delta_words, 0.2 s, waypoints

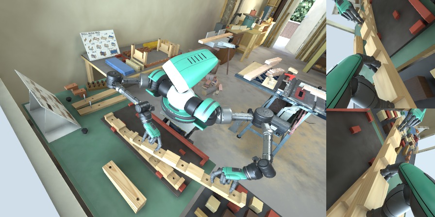R 46 739 537, -17 93 -32, 88 0 -48, 76, tips 16 1 125, 24 92 126, 6 92 125, -10 43 56, -22 42 51. L 415 737 336, -19 93 -32, 87 0 -49, 76, tips 14 -1 125, 24 -92 126, 6 -92 125, -10 -42 56, -22 -41 51. Base. Camera 849, 11 65 75, 99 -16 0

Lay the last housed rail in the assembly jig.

R right 24 down 1 away 3 ccw 1 close 15t501543494i499480500m499478497r500499500l500500500 L right 27 down 2 away 8 ccw 1 close 14t503458494i499521499m500519497r500500500l501501501 B500500500
